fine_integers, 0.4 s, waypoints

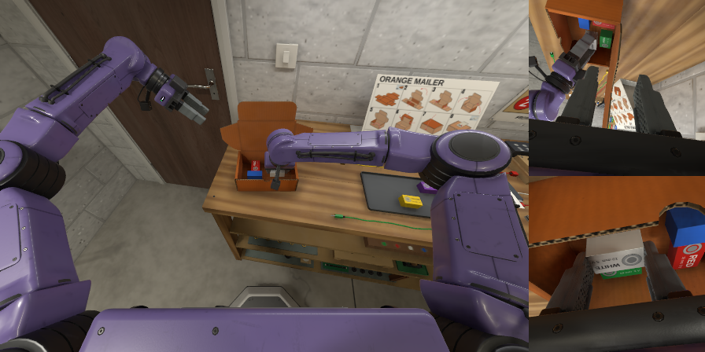R 554 -50 48, 40 0 -92, 0 100 0, 55. L 626 199 233, 0 -67 -74, 100 0 0, 40. Base. Head 0 52. Camera 125 -1 558, 61 0 -79, 0 -100 0
55425,-4984,4765,15,27280,-63,5496,62593,19920,23334,17927,17971,-6886,4005,0,0,0,-7,9090

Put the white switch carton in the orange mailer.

55425,-4984,3365,7,27259,-55,4497,62552,19954,23344,17923,17966,-6892,4005,-7,5,9,12,9071
